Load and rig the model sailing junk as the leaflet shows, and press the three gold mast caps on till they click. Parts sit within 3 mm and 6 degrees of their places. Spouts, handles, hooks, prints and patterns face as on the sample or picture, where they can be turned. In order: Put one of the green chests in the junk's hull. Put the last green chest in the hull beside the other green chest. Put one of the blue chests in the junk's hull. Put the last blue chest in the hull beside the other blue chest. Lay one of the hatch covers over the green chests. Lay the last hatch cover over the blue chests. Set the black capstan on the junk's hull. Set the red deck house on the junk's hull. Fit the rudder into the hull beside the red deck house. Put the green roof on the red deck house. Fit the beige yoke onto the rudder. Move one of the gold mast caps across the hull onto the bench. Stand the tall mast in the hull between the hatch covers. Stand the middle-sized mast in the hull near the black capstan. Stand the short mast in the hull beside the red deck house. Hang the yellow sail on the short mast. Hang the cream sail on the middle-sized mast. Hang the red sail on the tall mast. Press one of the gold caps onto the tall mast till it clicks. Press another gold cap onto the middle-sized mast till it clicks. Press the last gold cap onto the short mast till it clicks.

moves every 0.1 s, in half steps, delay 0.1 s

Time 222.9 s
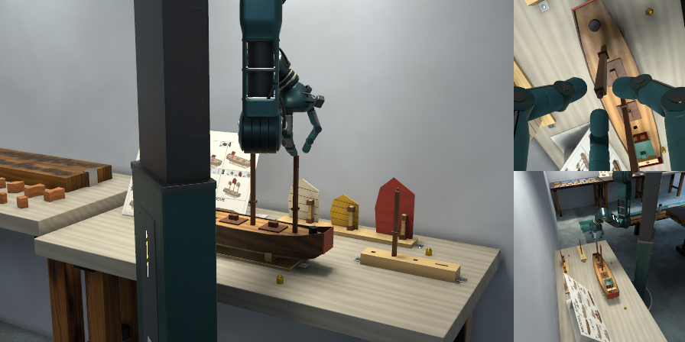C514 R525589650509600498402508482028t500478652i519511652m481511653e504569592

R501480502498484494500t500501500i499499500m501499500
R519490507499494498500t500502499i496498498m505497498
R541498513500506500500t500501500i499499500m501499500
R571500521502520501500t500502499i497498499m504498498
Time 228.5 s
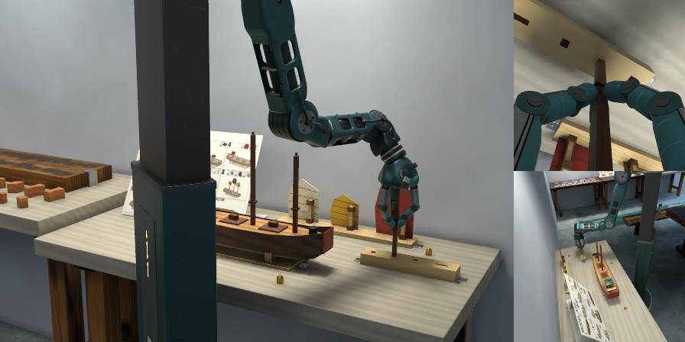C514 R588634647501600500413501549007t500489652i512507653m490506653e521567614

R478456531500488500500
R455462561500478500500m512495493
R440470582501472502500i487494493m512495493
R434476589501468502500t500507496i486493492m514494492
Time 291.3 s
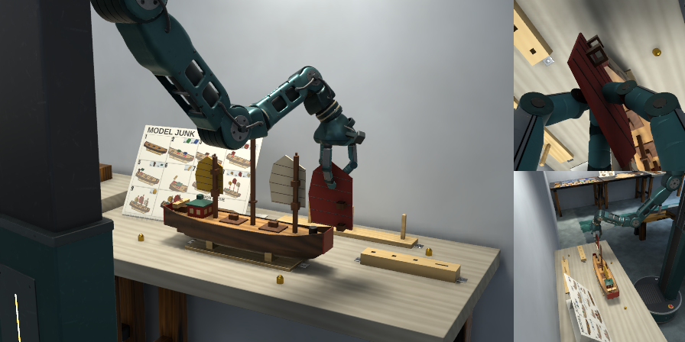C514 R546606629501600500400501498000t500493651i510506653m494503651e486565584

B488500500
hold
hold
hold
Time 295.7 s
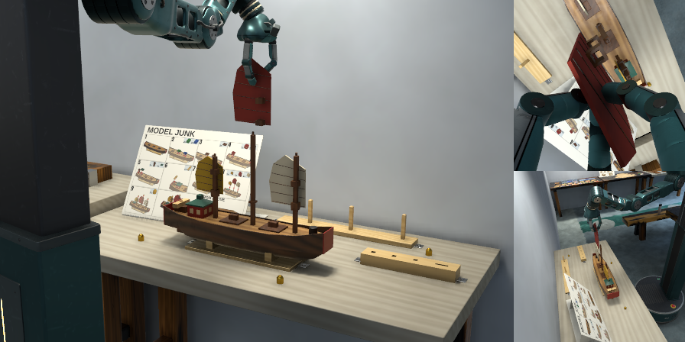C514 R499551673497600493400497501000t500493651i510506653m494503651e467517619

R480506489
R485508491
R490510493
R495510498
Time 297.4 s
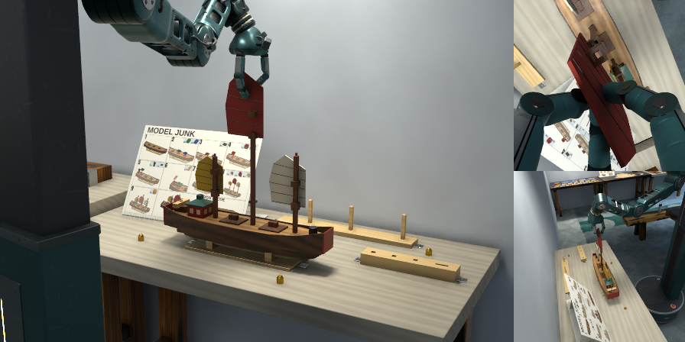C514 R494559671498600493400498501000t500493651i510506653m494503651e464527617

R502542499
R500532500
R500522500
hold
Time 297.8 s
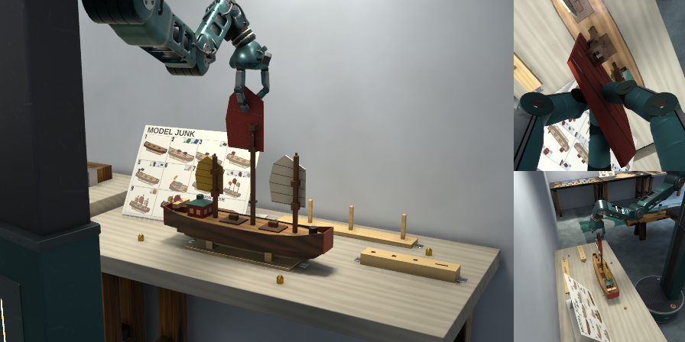C514 R495568671498600493400498501000t500493651i510506653m494503651e463532615

R500502500
hold
hold
R500504500
R502508499
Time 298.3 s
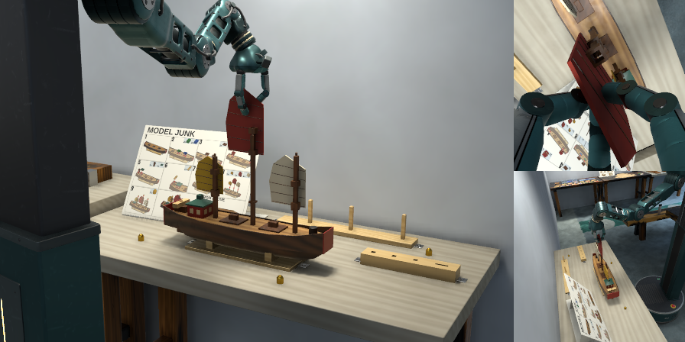C514 R495569671498600493400498501000t500493651i510506653m494503651e463532615

R502512499
R502514499
R500526500
R499536498
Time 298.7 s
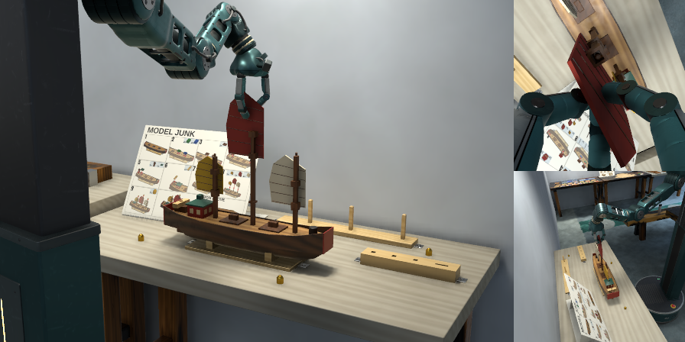C514 R495572671498600493400498501000t500493651i510506653m494503651e463533614

R499544498
R500546500
R500546500
R500546500
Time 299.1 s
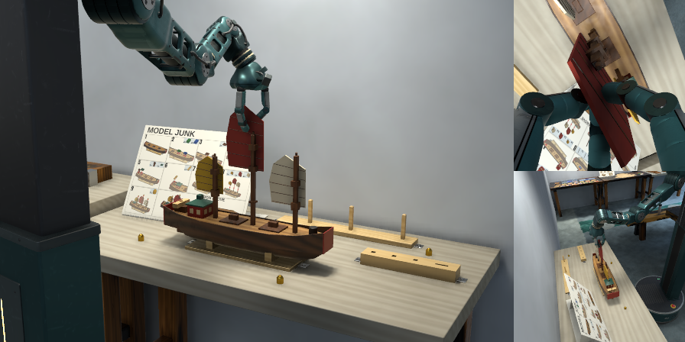C514 R495581671498600493400498501000t500493651i510506653m494503651e463537613

R500546500
R500548500
R500548500
R500544500503500501500
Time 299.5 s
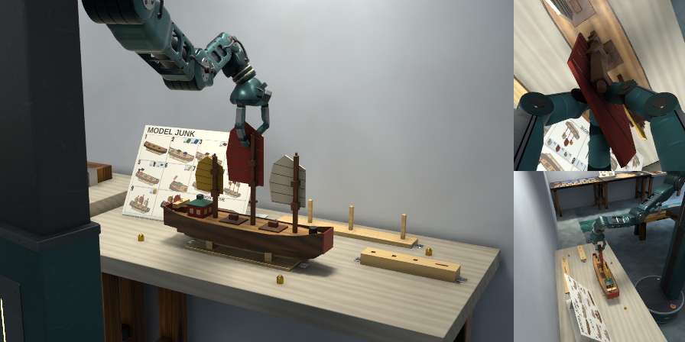C514 R495591671498600492400498501000t500493651i510506653m494503651e463539612

R500536500
R502528499
R500520500
R500514500
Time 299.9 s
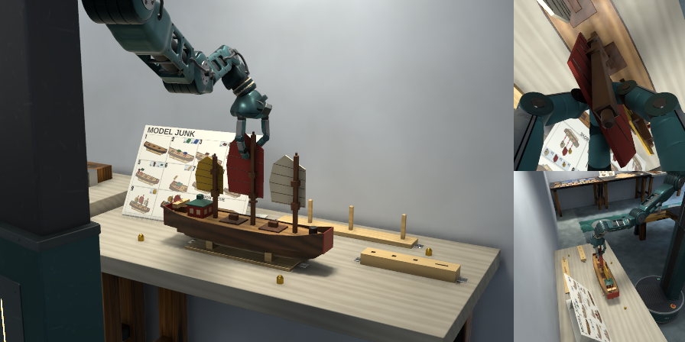C514 R495598671497600494400497501000t500493651i510506653m494503651e463541611

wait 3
Rt500508496i484491490m512493492
Rt500501499i492496495m503498497
Rt500492501i502501498m494504500
Rt500490501i506503499m490506501
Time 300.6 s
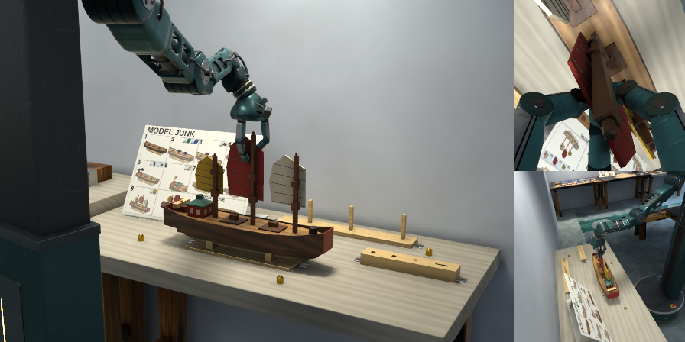C514 R495599671497600494400497501001t500492651i510506653m494504651e463541611

Rt500491502i506503500m490506502
Rt500495501
Ri502501501m498501501
hold
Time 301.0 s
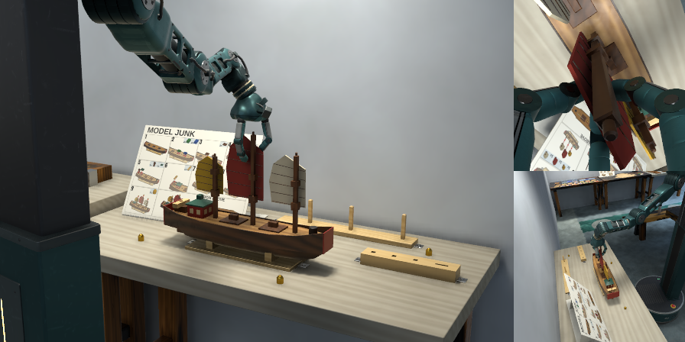C514 R495599671497600494400497501020t500482652i516509653m484509653e463541611

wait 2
R500484500t500498500i501501500m499501500
R500466500
R500446500t500499500
R500432500
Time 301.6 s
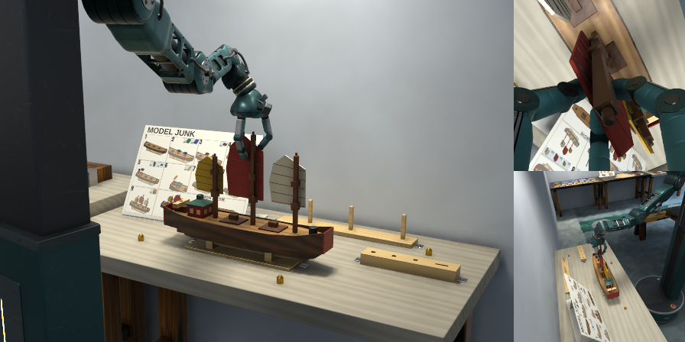C514 R495596671497600494400497501022t500480652i517510653m484509653e463540611

R500416500
R499406498t500498500i502501500m498501500
R499400492500496500500
R498406481500490500500
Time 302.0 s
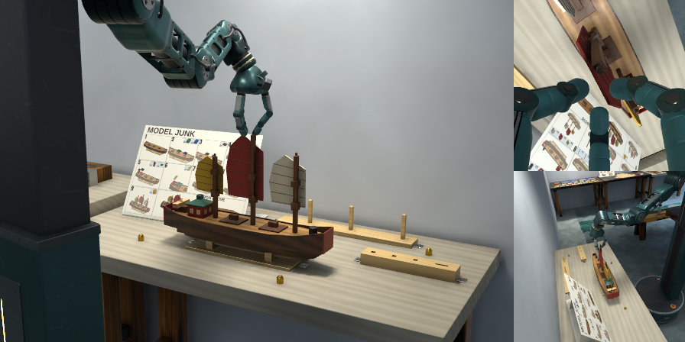C514 R495580671497600494400497501023t500480652i517510653m483510653e463537612

R498450457500488500500
R497506434500488500500
R497554425500486500500
R499578428500484500500
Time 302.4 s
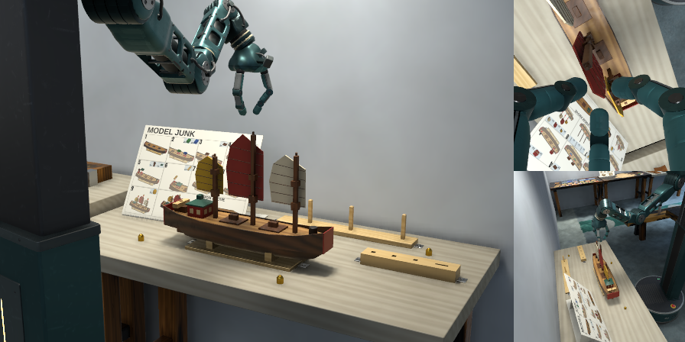C514 R494569663498600495400498494027t500478652i519511653m481511653e463543609

R501590434501484502500
R505592437503484501500
R510590439502482499500
R515592441502482499500
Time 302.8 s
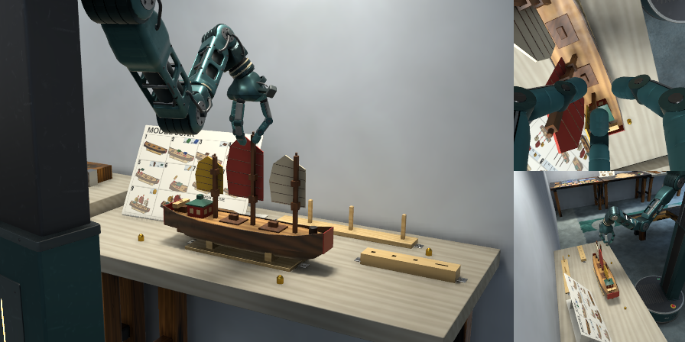C514 R495586649498600496402497482027t500478652i519511653m481511653e462562594

R523592444502482499500
R528592444502484499500
R534590448502484499500
R537592451503484501500
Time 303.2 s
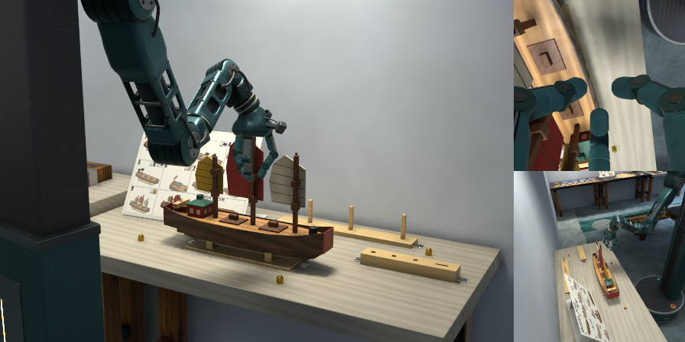C514 R499605637499600497405498470027t500478652i519511653m481511653e460574577

R541592454503484501500
R541592455502484499500
R542592457501484497500
R538594461504484498500
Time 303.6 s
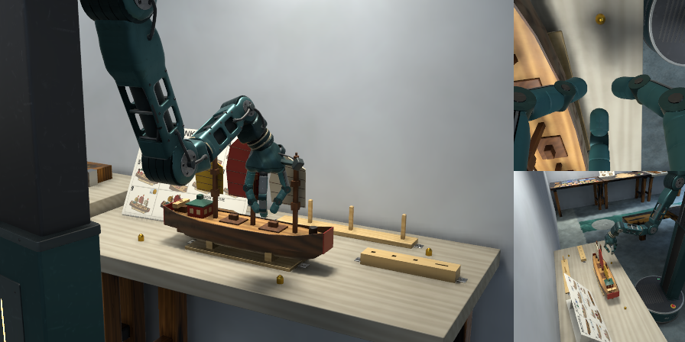C514 R507625627499600498409498459027t500478652i519511653m481511653e460580565

R532594468504486498500
R526588475502490499500
R515570485501494497500
R506548493
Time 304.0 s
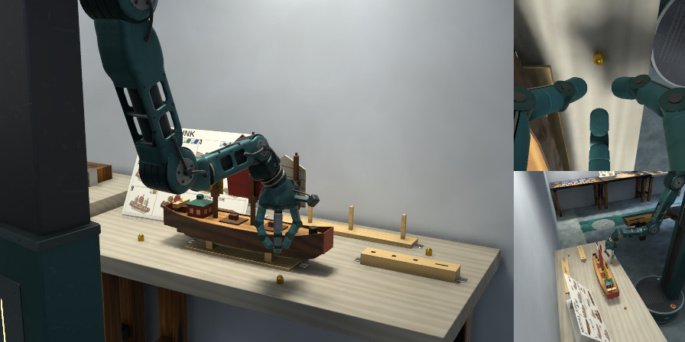C514 R514644620499600499413499450027t500478652i519511653m481511653e460582559

R501524497
R502508499500500500500
hold
hold
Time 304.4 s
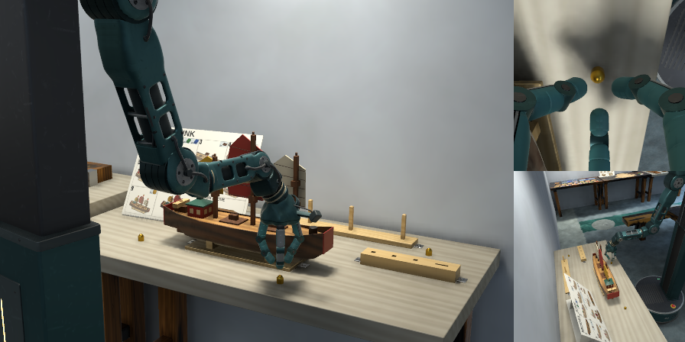C514 R515651619500600499414500449027t500478652i519511653m481511653e460582559

R501514502
R501528502502498499500
R501540502
R500542500
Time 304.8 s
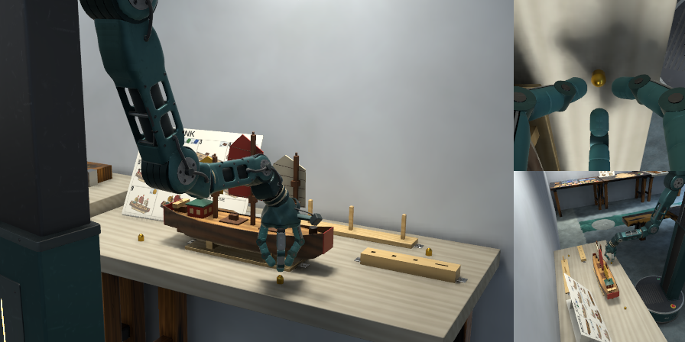C514 R515653619500600500414500449027t500478652i519511653m481511653e461581559

R500536500
R498524501
R500512500
R500504500
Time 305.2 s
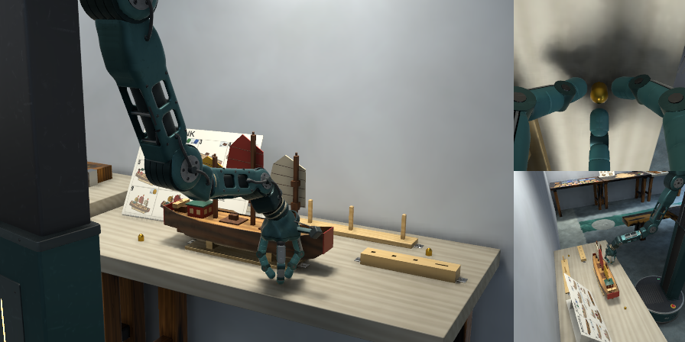C514 R515661620500600500414500448027t500478652i519511653m481511653e462581561

hold
Rt500503500i497498500m503498500
Rt500505500i495497500m505497500
Rt500505500
Rt500505500i495497500m505497500
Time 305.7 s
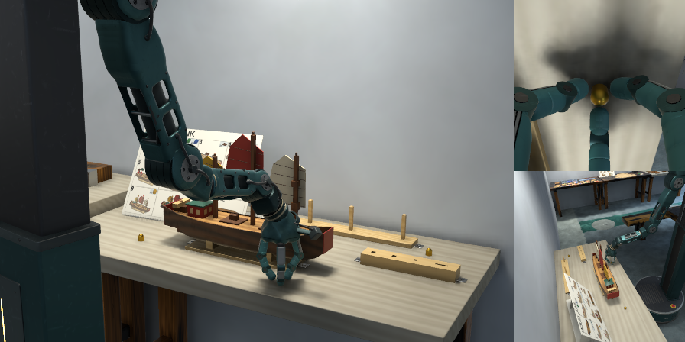C514 R515661620501600500414501448022t500481652i517510653m483510653e462581561

Rt500505500i495497500m505497500
Rt500505500i495497499m505497499
Rt500503498i495497497m505497497
Rt500505496i491495494m509495494
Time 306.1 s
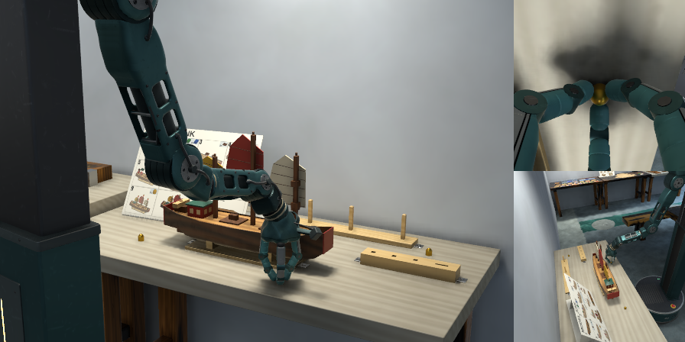C514 R515661620501600500414501448014t500485653i513508654m487507654e462581561

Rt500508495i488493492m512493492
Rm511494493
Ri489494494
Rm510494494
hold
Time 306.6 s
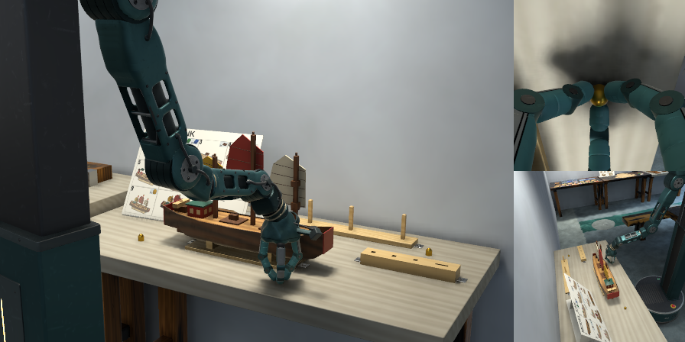C514 R515661620501600500414501448012t500485652i512507652m488507652e462581561

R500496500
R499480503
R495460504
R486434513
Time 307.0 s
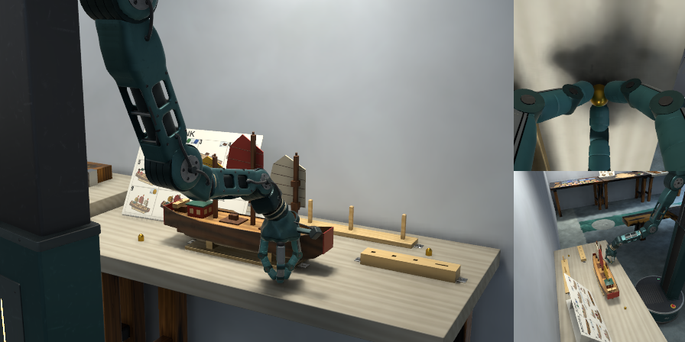C514 R515660620501600500414501448012t500485652i512507652m488507652e462581561

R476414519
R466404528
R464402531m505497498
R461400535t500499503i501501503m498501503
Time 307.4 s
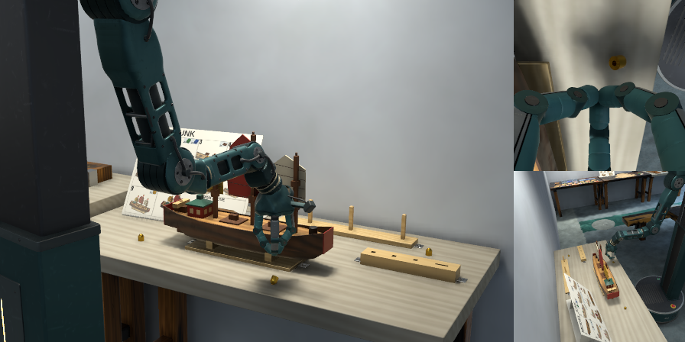C514 R511643623501600500414501448000t500491649i506504649m493504649e459582559

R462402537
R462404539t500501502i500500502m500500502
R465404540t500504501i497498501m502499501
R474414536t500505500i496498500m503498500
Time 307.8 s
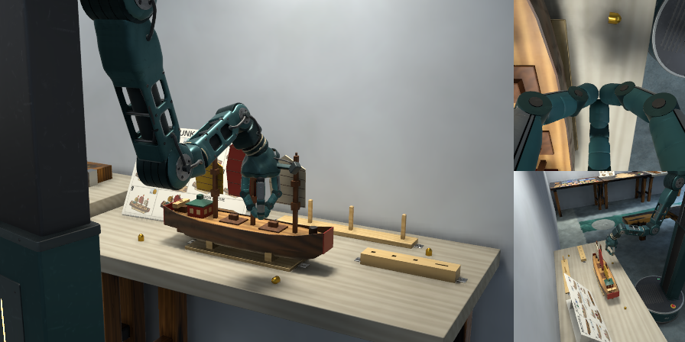C514 R503623631501600501414501448003t500490652i508505652m492505652e458580564

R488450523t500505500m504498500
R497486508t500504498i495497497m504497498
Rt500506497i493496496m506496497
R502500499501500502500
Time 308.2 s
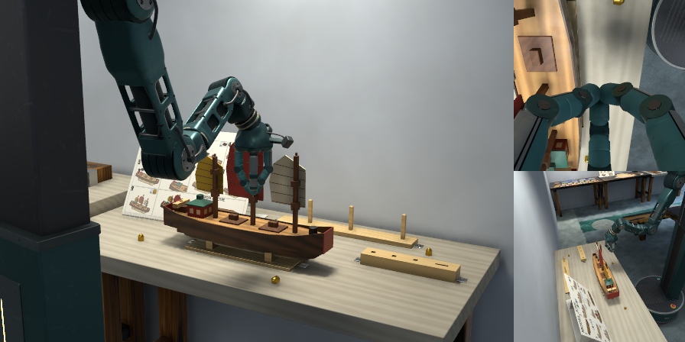C514 R499611636501600500414501448000t500492654i507504654m493504653e459578570

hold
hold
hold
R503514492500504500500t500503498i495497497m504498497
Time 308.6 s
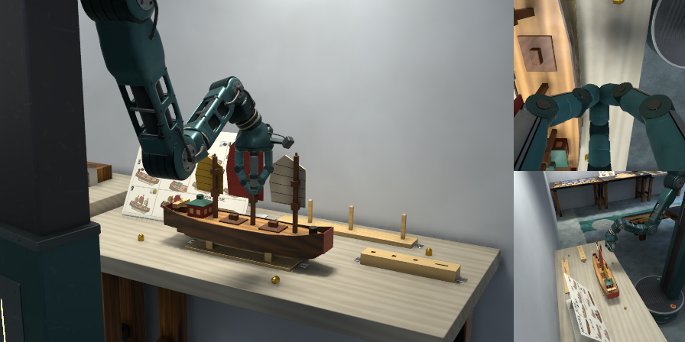C514 R499611636500600500414500448000t500493653i507504653m493504653e459578570

R510532483500510500500t500495499i503502499m496502499
R516554471500520500500t500487499i512507499m488507499
R521568464500528500500t500483500i515509500m485508500
R522576462500532500500
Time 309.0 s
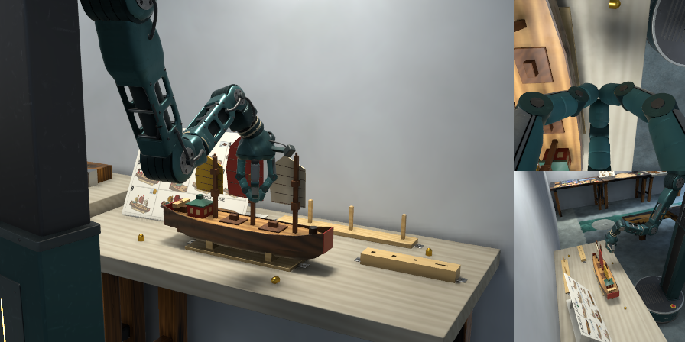C514 R501617633500600500411500455007t500488652i509505652m490506652e458579567

R524580461500534500500t500493500
R524580461499534498500
R524578461499534498500
R522576462500532500500
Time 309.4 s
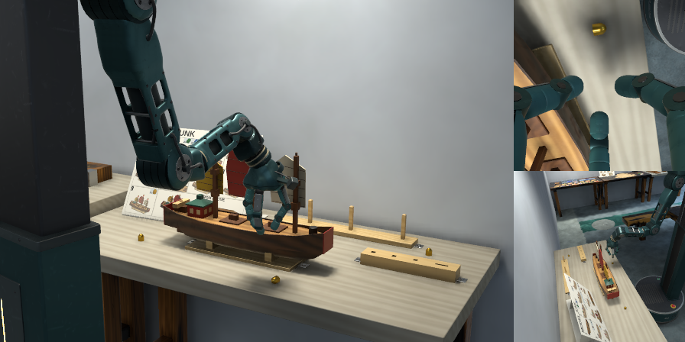C514 R506634624500600500403500477034t500475653i522513653m478513652e458581562

R520572465500528500500
R515558474500520500500
R510540483499510498500
R505518491499504498500
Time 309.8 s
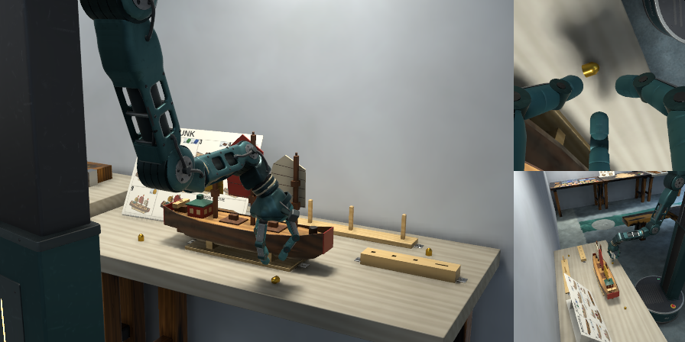C514 R510648617499600500400499497035t500474652i522513653m478513652e459581561

hold
R500500500
hold
hold
R501500502500506500500
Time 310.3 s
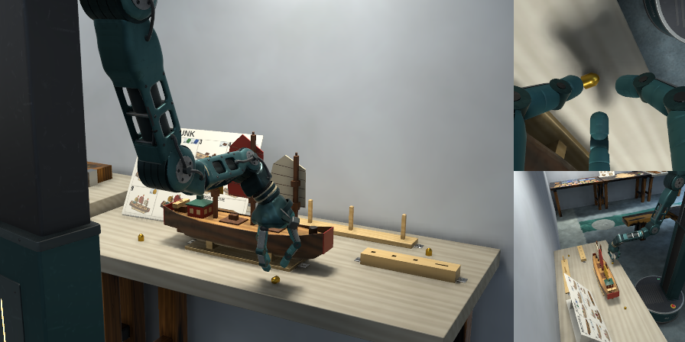C514 R511651616500600500400500499035t500474652i522513653m478513652e459581561

R501500502500514500500
R501502502500516500500
R499502503500514500500
R498502501500510500500
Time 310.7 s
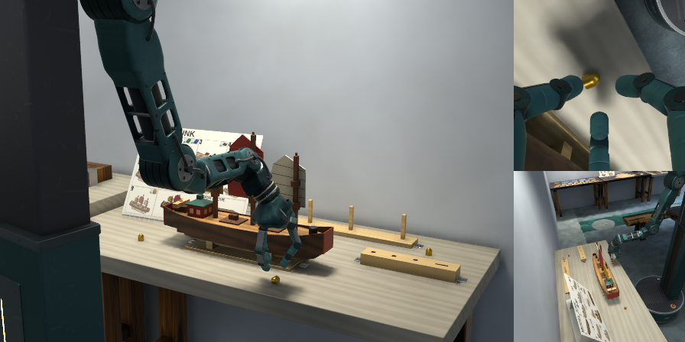C514 R511651617500600500400500506035t500474652i522513653m478513652e459581562

hold
hold
hold
R500514500
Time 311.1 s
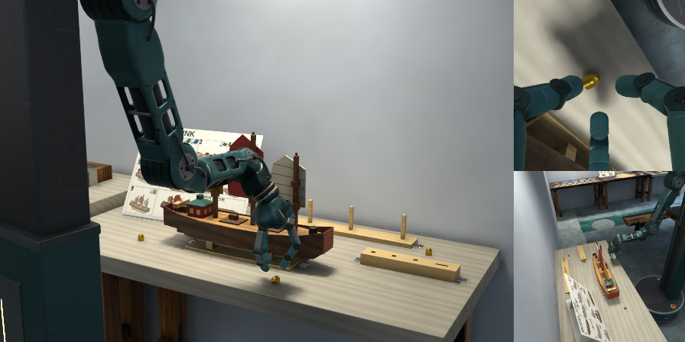C514 R511651617500600500401500511035t500474652i522513653m478513652e460580563

R500530500
R500540500
R500542500
R500536500
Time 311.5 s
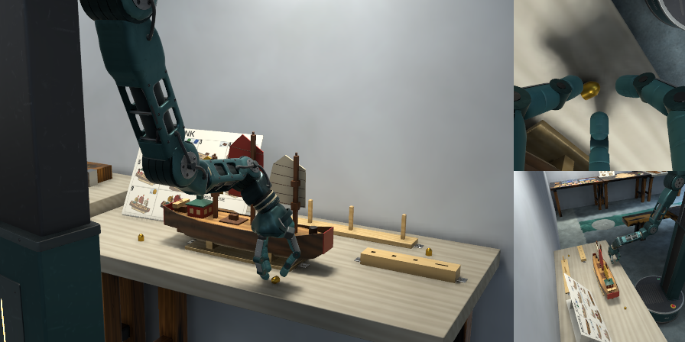C514 R511658617500600500401500510035t500474652i522513653m478513652e460580564

R500526500
R500512500
R500504500
hold
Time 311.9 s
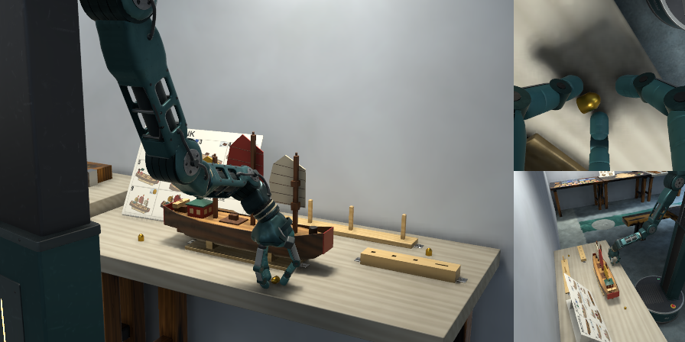C514 R511662617500600500401500510035t500474652i522513653m478513652e462579566

Rt500503500i497498500m502499500
Rt500508500i495497500m507496500
Rt500510500m509495500
Rt500505500i495497500m504497500
Rt500504500i495497500m504498500
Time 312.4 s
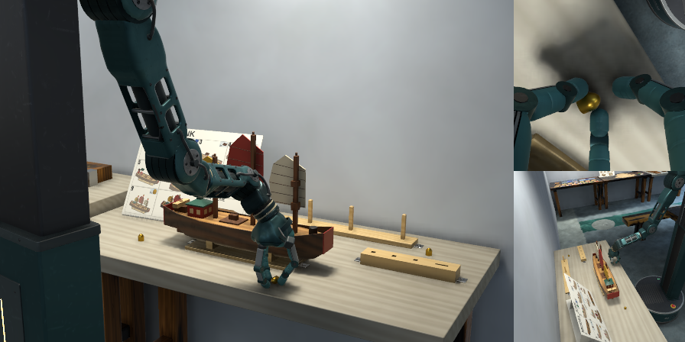C514 R511662617500600500401500510024t500481653i519511653m483510653e462579566

Rt500501499i499499499m501499499
Rt500505498i497498498m506497497
Rt500507497i493496496m509495496
Rm509495496
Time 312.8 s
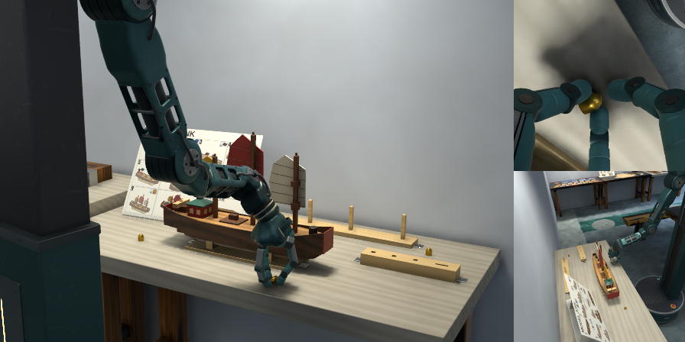C514 R511662617500600500401500510018t500483652i515509652m484509652e462579566

R499502498501500502500
hold
hold
R500494500
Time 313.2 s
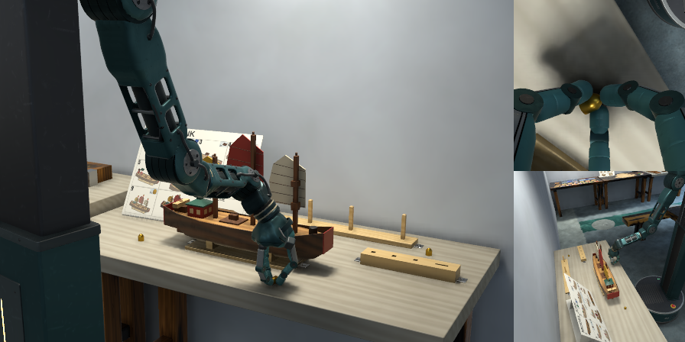C514 R511662617500600500401500510012t500484652i509505649m485509652e462579566

R500484500
R501474502
R500470500500502500500
R496478502504512500500
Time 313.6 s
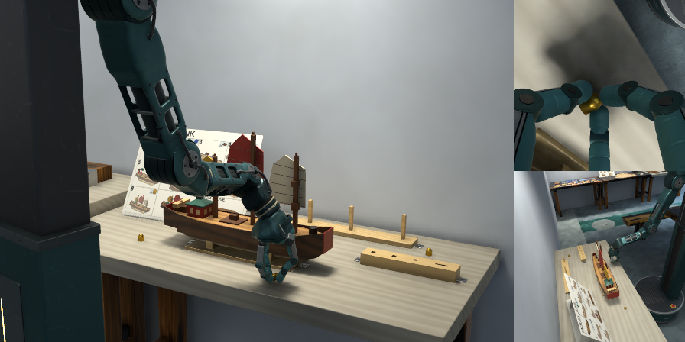C514 R511659617500600500401500510012t500484652i509505649m485509652e461580565

R493488503511524500500
R491494504515532500500
R489496505515536500500
R489496505514536502500
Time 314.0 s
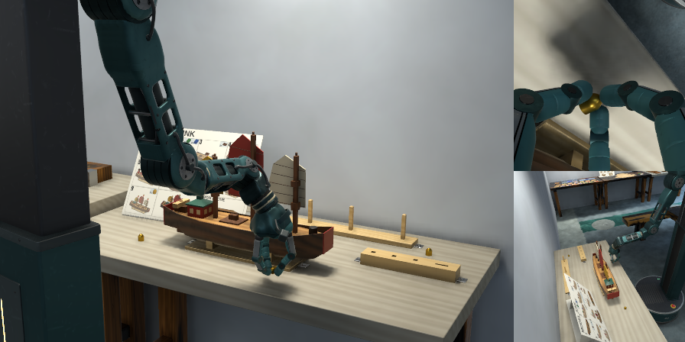C514 R509656617500600507403499525012t500484652i509505649m485509652e460581563

R489496505515536504500
R491498504517536503500
R491500504516534506500
R491498504516534506500
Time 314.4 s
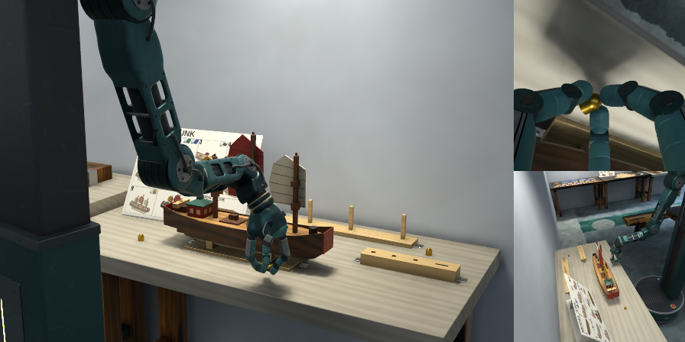C514 R507655619502598518413493549012t500484652i509505649m485509652e458581562

R491498504517534508500
R488500503517534508500
R491498504517534508500
R491498504516534511500
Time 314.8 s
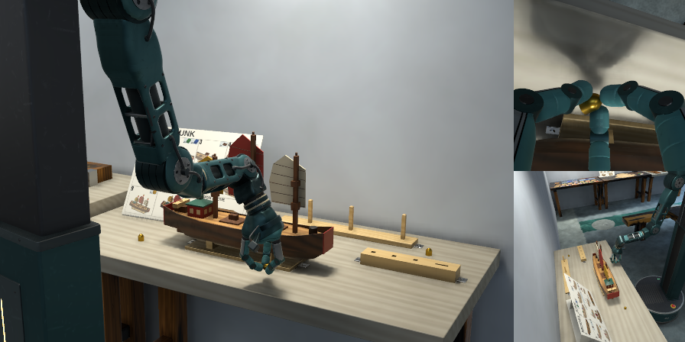C514 R505655620503596529428482567012t500484652i509505649m485509652e458582560

R491500504516534512500
R491500504516532512500
R491500504516532512500
R491498504517532514500
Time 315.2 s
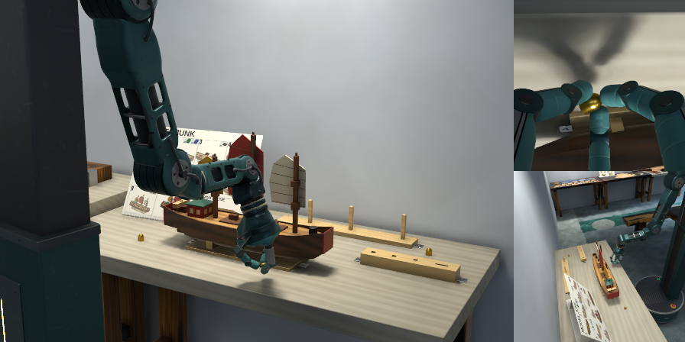C514 R503655621504592539448468579012t500484652i509505649m485509652e457582558

R491498504517532514500
R493500503518530516500
R491500504518530516500
R491500504517530519500
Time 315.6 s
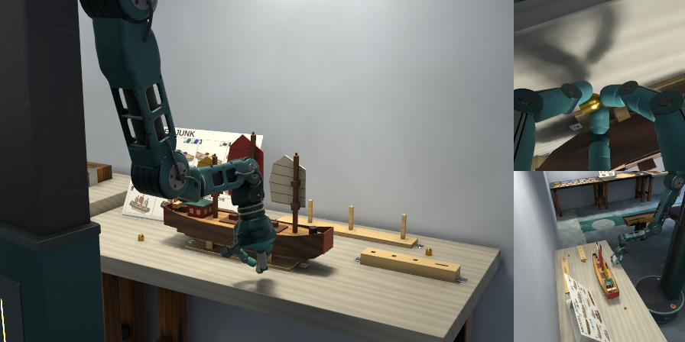C514 R502654622505587550471454584012t500484652i509505649m485509652e457583555

R491500504517530519500
R493500503517528519500
R491500504517528519500
R491500504518528521500
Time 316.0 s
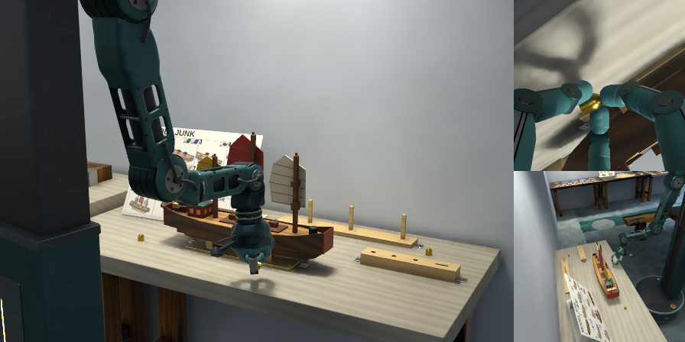C514 R500654623506580559496441581012t500484652i509505649m485509652e456584552

R491500504519526522500
R493500503519526522500
R491500504519526522500
R491500504519524522500
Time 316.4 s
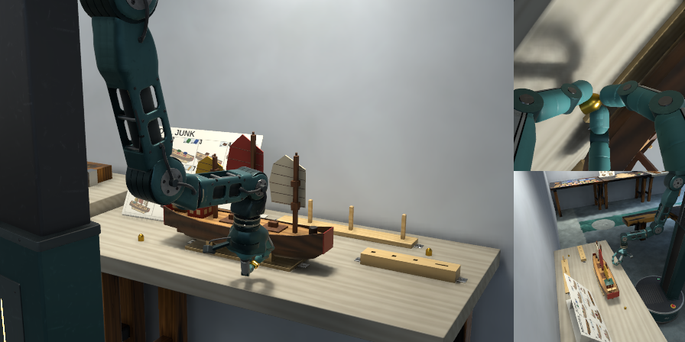C514 R498654624507573568521432571012t500484652i509505649m485509652e455584550

R491500504518524525500
R491500504518524525500
R491502504518522527500
R489502505520522526500
